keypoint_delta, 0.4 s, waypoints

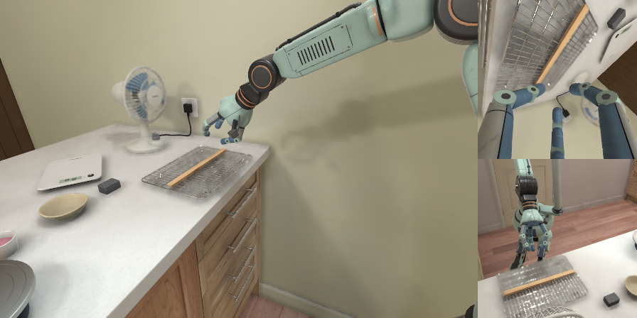R -70 239 719, -54 70 46, -66 -69 29, 45, tips 0 -31 147, 26 15 147, -26 15 147. Camera 387, -1 41 91, 100 2 0

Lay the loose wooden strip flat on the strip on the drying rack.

done
